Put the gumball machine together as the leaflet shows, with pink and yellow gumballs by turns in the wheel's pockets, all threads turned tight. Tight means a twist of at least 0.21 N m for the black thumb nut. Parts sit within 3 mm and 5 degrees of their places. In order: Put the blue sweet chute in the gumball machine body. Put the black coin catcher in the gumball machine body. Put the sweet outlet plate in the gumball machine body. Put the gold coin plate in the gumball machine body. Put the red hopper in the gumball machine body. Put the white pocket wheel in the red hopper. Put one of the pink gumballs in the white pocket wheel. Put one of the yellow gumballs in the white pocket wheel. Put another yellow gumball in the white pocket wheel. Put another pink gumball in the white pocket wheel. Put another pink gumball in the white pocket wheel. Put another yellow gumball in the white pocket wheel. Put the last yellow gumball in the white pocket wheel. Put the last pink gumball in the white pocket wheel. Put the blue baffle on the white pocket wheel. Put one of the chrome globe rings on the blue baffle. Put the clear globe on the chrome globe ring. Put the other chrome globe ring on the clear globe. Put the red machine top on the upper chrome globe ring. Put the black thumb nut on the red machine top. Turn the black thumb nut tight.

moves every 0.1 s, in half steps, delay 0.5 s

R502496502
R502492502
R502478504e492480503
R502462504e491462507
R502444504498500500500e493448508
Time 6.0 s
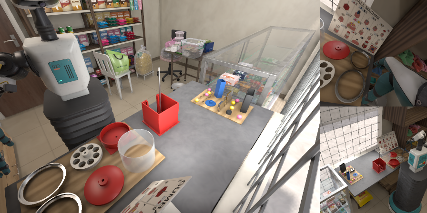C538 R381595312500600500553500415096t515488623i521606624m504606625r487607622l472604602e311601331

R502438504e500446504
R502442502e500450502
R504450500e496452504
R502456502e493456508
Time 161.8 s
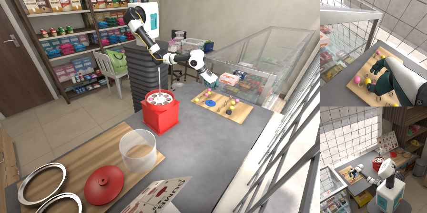C538 R583629468514597522584501445033t515523625i524571626m507571625r490540566l478539560e497593523

R498516502
R498534502
R498544502
R500538500
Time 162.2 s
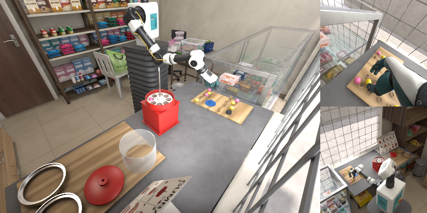C538 R583629468514597522584500445033t515523625i524571626m507571625r490540566l478539560e497593523

R500534502
R498530502
R500518504
R500506502
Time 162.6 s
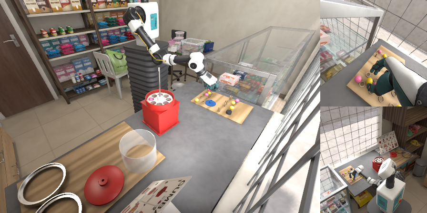C538 R583633468514596522584500445033t515523625i524571626m507571625r490540566l478539560e496594523

R500498504
Rt500507500i500493500m500496501
hold
R500498504500500502500t500507499i500493499m500495500
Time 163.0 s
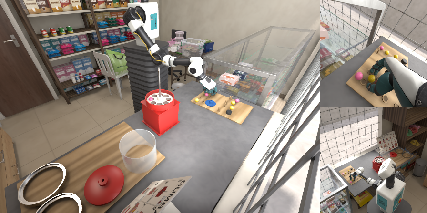C538 R583641467514596522584500445033t515523625i524571626m507571625r490540566l478539560e496594522

Rt500506499i500493499m500494499
Rt500501500i500498500m500494500
Rm500495500
Rm500495500
Rt501504499i499496499m499499499
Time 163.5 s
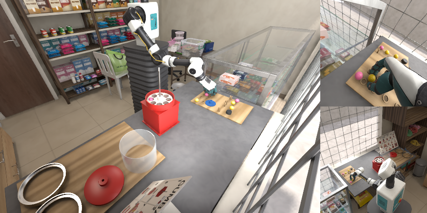C538 R583641467515597522584500445025t515527625i524565626m507569626r490540566l478539560e496594522

Rr500500499l501500499
Rt500504499r500500498
Rm500499500l500500498
hold
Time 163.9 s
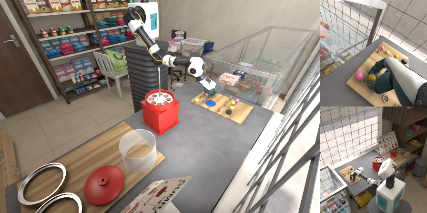C538 R583641467514597522584500445021t515528625i524564626m507564626r490540566l478539560e496594522

hold
R498474502
R498448502
R492430495500502498500
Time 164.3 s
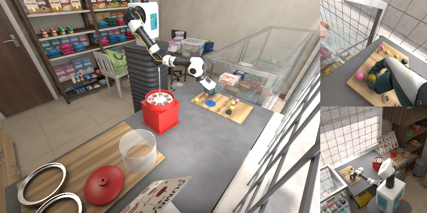C538 R583641468514597522584500445020t515529625i524563626m506564625r490540565l479539559e496594523

R479434488502502500500
R448444472504504502500
R421450458504504504500
R402454450504504504500
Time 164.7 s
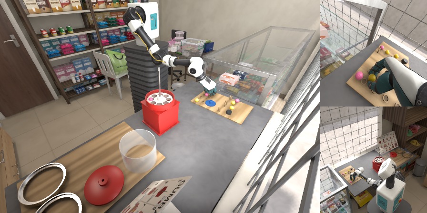C538 R583639467514597522584501445020t514529625i524563626m506564626r490540564l478539558e496594523

R398456450504502504500
R400456450504504506500
R400454450502504506500
R399454452501504508500
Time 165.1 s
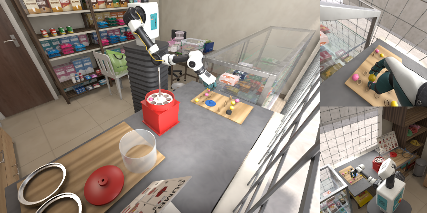C538 R576627464514596523582502443020t514529625i524563626m506564626r490540564l478539558e491596518

R397454452501504508500
R399454452501506508500
R397452452499506508500
R397452456499504508500
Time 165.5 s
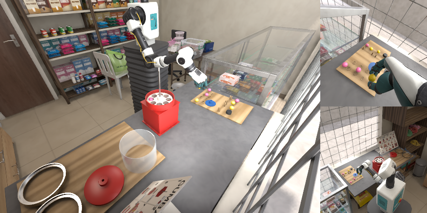C538 R559620454512596524581505442020t514529625i524563626m506564626r490540564l478539558e480598511

R397452456499504510500
R399450456499506510500
R399448456499508510500
R399452456499506510500
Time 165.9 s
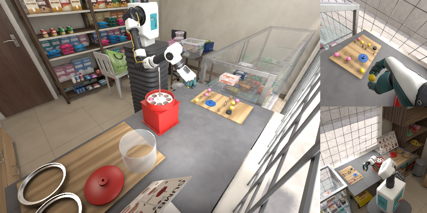C538 R539612444508597524579509439020t514529625i524563626m506564626r490540564l478539558e464595498

R397458452499506512500
R398468446501508514500
R398480442501510514500
R407490431499510510500
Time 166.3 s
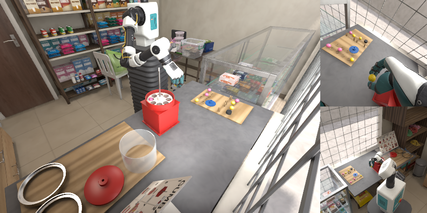C538 R518603435502597523576514436020t514529625i524563626m506564626r490540564l478539558e443586487

R420494420496510504500
R457498406487508493500
R495502403477506484500
R527504414475502480500
